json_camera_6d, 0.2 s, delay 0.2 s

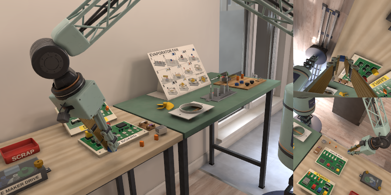R -124 152 771, 34 74 58, -83 -5 55, 20. Base. Camera 446, -8 -95 -31
{"arm": {"position": [-0.124, 0.152, 0.771], "rotation": [-0.438, 0.674, -0.594, -0.831, -0.052, 0.554], "gripper": 0.020}, "base": [0.000, 0.000, 0.000]}

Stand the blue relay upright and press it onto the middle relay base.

{"arm": {"position": [-0.130, 0.133, 0.776], "rotation": [-0.624, 0.434, -0.649, -0.731, -0.031, 0.682], "gripper": 0.000}, "base": [0.000, 0.000, 0.000]}
